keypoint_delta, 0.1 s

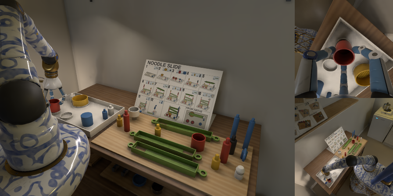R -505 480 922, -14 99 1, 43 5 90, 49, tips 0 -32 146, 28 16 146, -29 17 146. Base. Camera 554, 0 44 90, 100 0 0

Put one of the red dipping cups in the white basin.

R498504499511502515499499488t500514495i481489492m520487492 B500500500
